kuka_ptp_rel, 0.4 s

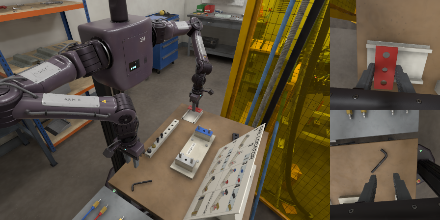R joints 109 77 -130 135 -71 -12 54, 301 -283 159, 0 1 -100, -100 -1 0, 32. L joints 81 77 -122 119 -54 -20 126, 304 328 50, 0 0 -100, 2 -100 0, 39. Torso joints 867. Base. Camera 658 -590 772, -43 67 -61, 84 54 0

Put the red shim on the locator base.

R: PTP_REL {A1 -0.06, A2 -0.10, A3 -0.02, A4 -0.03, A5 0.07, A6 -0.04, A7 0.05}
L: PTP_REL {A1 3.46, A2 -13.33, A3 5.19, A4 3.54, A5 -9.88, A6 1.80, A7 19.16}
L: GRIP(29.6)
